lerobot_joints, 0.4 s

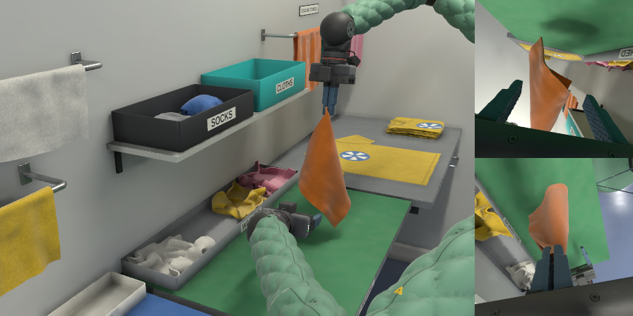R joints 125 41 -113 123 116 -67 -7, 603 -66 355, 0 18 -98, -99 16 3, 3. L joints 55 66 -76 123 144 -31 -82, 597 133 139, 4 -97 -25, 100 4 0, 84. Torso joints 651. Base. Camera 206 1148 684, 46 -82 -34, -88 -48 -1
{"right_j1.pos": 125.2, "right_j2.pos": 40.7, "right_j3.pos": -112.8, "right_j4.pos": 123.5, "right_j5.pos": 115.6, "right_j6.pos": -67.5, "right_j7.pos": -6.6, "right_grip.pos": 3, "left_j1.pos": 54.8, "left_j2.pos": 66.3, "left_j3.pos": -76.5, "left_j4.pos": 122.6, "left_j5.pos": 143.6, "left_j6.pos": -31.2, "left_j7.pos": -82.4, "left_grip.pos": 76, "t1.pos": 651.0, "forward.pos": 0.0, "left.pos": 0.0, "turn_left.pos": 0.0}

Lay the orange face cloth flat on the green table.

{"right_j1.pos": 126.8, "right_j2.pos": 40.2, "right_j3.pos": -115.2, "right_j4.pos": 122.5, "right_j5.pos": 116.8, "right_j6.pos": -65.6, "right_j7.pos": 8.4, "right_grip.pos": 3, "left_j1.pos": 54.5, "left_j2.pos": 66.4, "left_j3.pos": -77.3, "left_j4.pos": 124.6, "left_j5.pos": 142.2, "left_j6.pos": -25.4, "left_j7.pos": -80.7, "left_grip.pos": 65, "t1.pos": 652.3, "forward.pos": 0.0, "left.pos": 0.0, "turn_left.pos": 0.0}
